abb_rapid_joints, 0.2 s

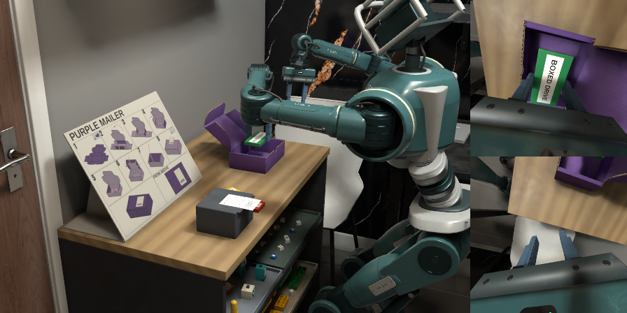R joints 85 53 -67 96 -82 102 -81, 474 -248 927, -1 20 -98, 82 56 10, 42. L joints 92 9 -87 76 -89 94 -18, 494 -6 869, -1 0 -100, 100 10 -1, 55. Torso joints 270. Base. Camera -313 1514 1489, 47 -80 -37, -86 -51 -1
T_ROB_R: MoveAbsJ [84.8,52.6,-67.3,95.5,-82.4,101.6,-80.6], vmax, fine, tool0;
T_ROB_R: g_MoveTo 41.6;
T_ROB_L: MoveAbsJ [92.0,9.5,-87.1,76.2,-88.6,94.0,-17.7], vmax, fine, tool0;
T_ROB_L: g_MoveTo 55.0;
Set_torso [270.5];
Set_base [0.0,0.0,0.0];

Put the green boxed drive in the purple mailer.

T_ROB_L: MoveAbsJ [89.1,9.9,-88.9,76.4,-90.9,91.1,-17.5], vmax, fine, tool0;
T_ROB_L: g_MoveTo 45.0;
